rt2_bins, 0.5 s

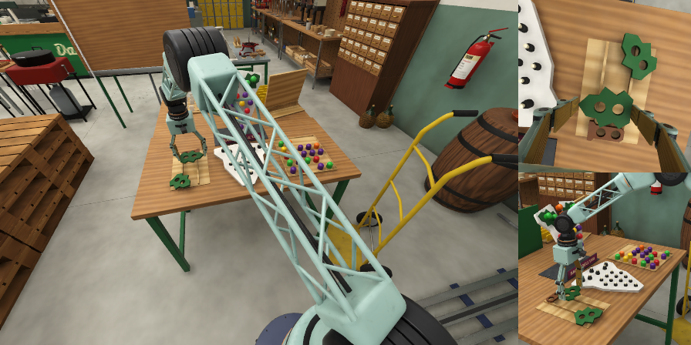R 973 358 896, 1 0 -100, -4 100 0, 125. Camera 59 191 1591, 69 -17 -70, -23 -97 0

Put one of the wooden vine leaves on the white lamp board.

0 138 38 141 127 128 147 87
